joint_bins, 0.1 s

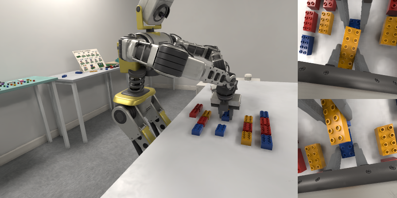R joints 84 39 -108 102 92 -47 -25, 428 -67 20, 3 42 -91, 100 -8 0, 31. L joints 71 34 -92 111 57 -54 -14, 431 2 41, 29 -45 -84, -94 5 -35, 31. Torso joints 338. Base. Camera 476 -887 373, -45 84 -31, 89 45 -7

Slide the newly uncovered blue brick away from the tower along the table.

128 136 127 130 130 128 121 0 129 126 128 118 147 127 118 49 129 128 128 128
